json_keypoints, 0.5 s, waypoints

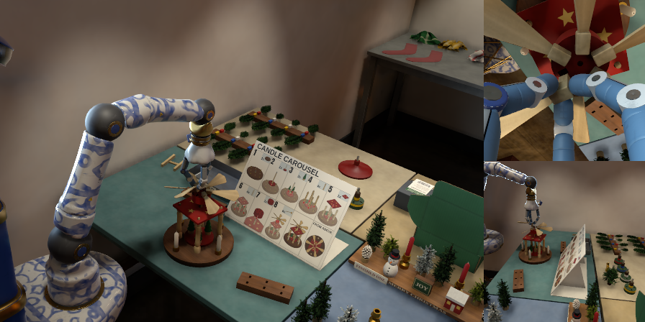R 503 -44 998, 0 0 -100, 55 -84 0, 12, tips 0 -15 146, 12 7 145, -13 6 146. Base. Camera -565 -992 1937, 69 51 -51, 63 -77 9
{"arm": {"points": [503.1, -44.4, 1117.7, 493.7, -30.8, 997.8, 511.4, -57.9, 997.7], "thumb": [0.0, -14.8, 145.9], "index": [11.7, 6.6, 145.3], "middle": [-12.8, 6.5, 145.6]}, "base": [0.0, 0.0, 0.000]}

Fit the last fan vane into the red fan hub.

{"arm": {"points": [503.1, -44.9, 1113.7, 496.5, -36.4, 993.8, 507.7, -53.0, 993.7], "thumb": [0.0, -9.5, 143.6], "index": [10.2, 5.4, 144.7], "middle": [-8.5, 0.8, 142.6]}, "base": [0.1, 0.1, 0.000]}
